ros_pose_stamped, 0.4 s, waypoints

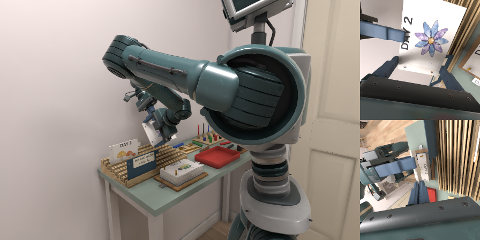R 426 -234 237, -52 24 -82, 74 -35 -57, 2. L 417 -166 197, 74 -35 -58, -52 26 -81, 105. Base. Camera 62 627 452, 27 -93 -23, -96 -28 -1
right_pose: {position: {x: 0.4263, y: -0.2339, z: 0.2368}, orientation: {x: -0.806, y: -0.510, z: 0.163, w: 0.252}}
right_gripper: {position: 0.0020}
left_pose: {position: {x: 0.4171, y: -0.1662, z: 0.1967}, orientation: {x: -0.471, y: 0.754, z: -0.386, w: 0.247}}
left_gripper: {position: 0.1046}
base: {forward: 0.0000, left: 0.0000, turn_left: 0.000}

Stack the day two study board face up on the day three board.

right_pose: {position: {x: 0.4259, y: -0.2329, z: 0.2371}, orientation: {x: -0.806, y: -0.510, z: 0.163, w: 0.252}}
right_gripper: {position: 0.0170}
left_pose: {position: {x: 0.4172, y: -0.1660, z: 0.1968}, orientation: {x: -0.471, y: 0.754, z: -0.386, w: 0.247}}
left_gripper: {position: 0.0955}
base: {forward: -0.0001, left: 0.0001, turn_left: 0.000}
